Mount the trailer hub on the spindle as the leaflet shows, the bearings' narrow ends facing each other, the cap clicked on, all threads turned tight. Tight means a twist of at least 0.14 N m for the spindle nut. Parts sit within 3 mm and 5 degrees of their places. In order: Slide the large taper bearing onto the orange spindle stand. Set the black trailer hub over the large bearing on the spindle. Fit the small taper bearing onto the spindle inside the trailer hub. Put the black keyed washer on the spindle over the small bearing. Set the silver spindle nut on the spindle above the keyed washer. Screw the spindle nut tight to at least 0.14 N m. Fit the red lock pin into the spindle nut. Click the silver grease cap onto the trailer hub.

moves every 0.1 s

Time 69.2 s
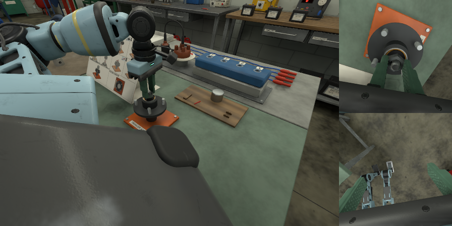C541 R600533191500600500538500408110e556485128 L483576361500600500437500423026e408533346 E567542

L499500500499554500500
L499500501499554500500
L500500501499554500500e502505502
L500500501500553500500
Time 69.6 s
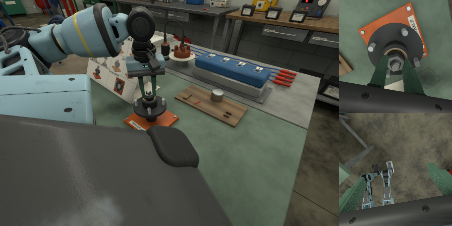C541 R600533191500600500538500408110e556485128 L483576361500600500402500483026e409535347 E567542

L500500501500551500500
L500500501500537500500
L500500501500521500512e501503501
L500500501500510500500
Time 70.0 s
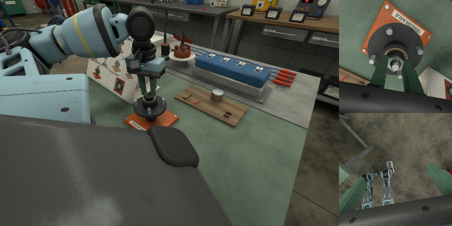C541 R600533191500600500538500408110e556485128 L483576361500600500408500539026e409536347 E567542

hold
hold
hold
hold
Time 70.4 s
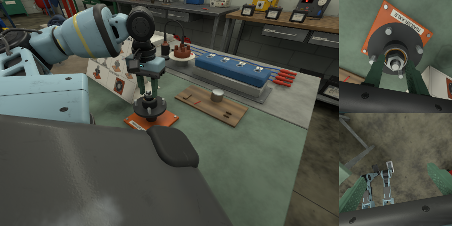C541 R600533191500600500538500408110e556485127 L483576362500600500409500541038e409536347 E567542

L500500500
hold
L500500500500496500500
L500500500500477501500
L500500500500457501500e499497500
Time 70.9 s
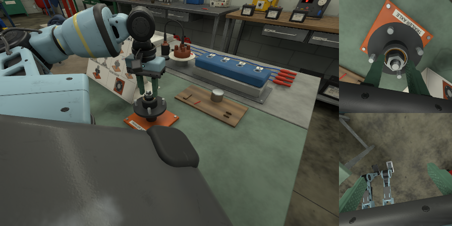C541 R600533191500600500538500408110e556485127 L483576362500600500406500534038e409536347 E567542

L500500500500448500500
L500500500500446500500e499497499
L500500500500446500500
L500500500500446500500e499498499
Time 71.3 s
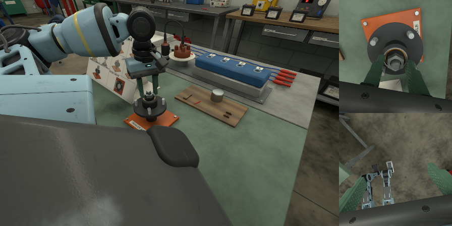C541 R600533191500600500538500408110e556485128 L483576362500600500409500459038e409534346 E567542

L500500500500446500500
L500500500500446500500e499498499
L500500499500446500500
L500500500500446500500
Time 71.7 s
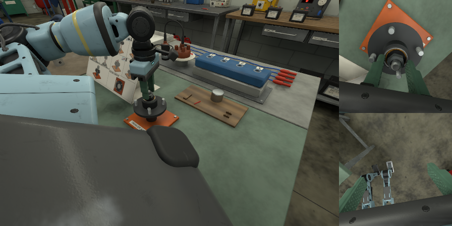C541 R600533191500600500538500408110e556485127 L483576362500600500468500405038e408533346 E567542

L500500500500446501500e500497500
L500500500500446501500
L500500500500446500500
L500500500501446500500e498496498
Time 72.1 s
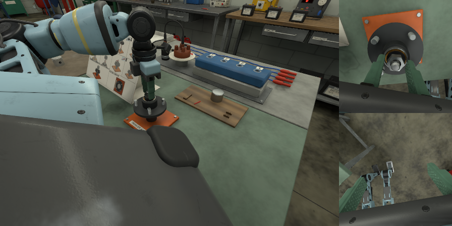C541 R600533191500600500538500408110e556485127 L483576361500600499556500417038e408531345 E567542

L500500500501446500500
L500500500500446500500e500497499
L500500500500446500500
L500500500500446500500
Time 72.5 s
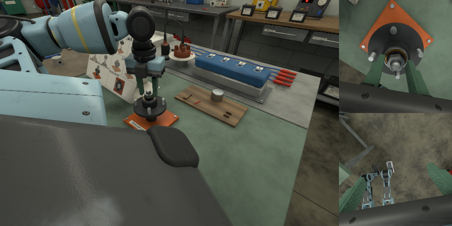C541 R600533191500600500538500408110e556485127 L483576361500600500599500484038e408529345 E567542

L500500500500446500500e499496499
L500500500500449500500
L500500500500463500500
L500500500500479500500
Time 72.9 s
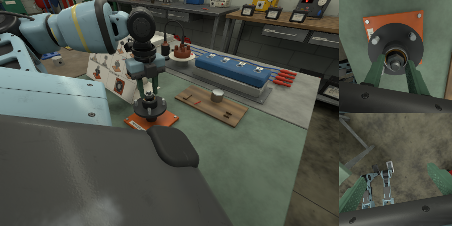C541 R600533191500600500538500408110e556485127 L483577361500600500585500552038e408527344 E567542

L500500500500491500500
hold
hold
L500500500500500500476
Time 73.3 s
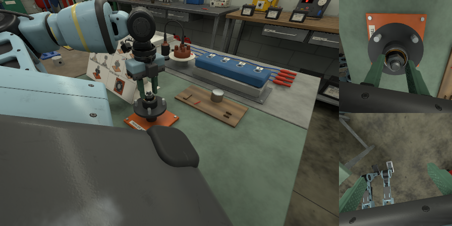C541 R600533191500600500538500408110e556485127 L483577361500600500581500559038e408526344 E567542

hold
hold
hold
hold
hold
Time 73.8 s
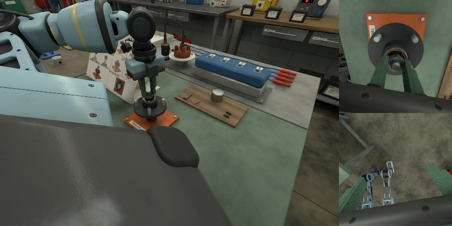C541 R600533191500600500538500408110e556485127 L483577361500600500581500559026e408526344 E567542

L500500500500523500500e499505501
L500500500500545500500
L500500500500553500500
L500500500500554500500e499506501
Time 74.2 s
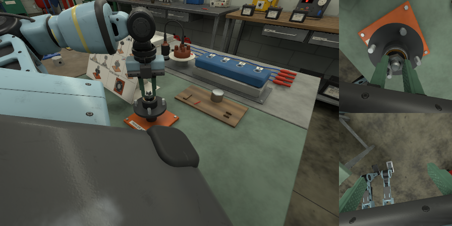C541 R600533191500600500538500408110e556485127 L483577361500600500599500510026e408528345 E567542

L500500500500554500500
L500500500499554500500e500507502
L500500500499554500500
L500500500499555500500
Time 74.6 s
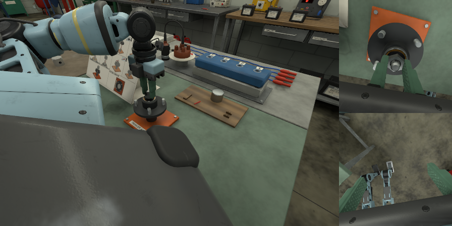C541 R600533191500600500538500408110e556485127 L483577361500600500568500427026e408531345 E567542

L499500500500554500500e501505501
L499500500499554500500
L499500500499554500500
L499500500499554500500e500505501
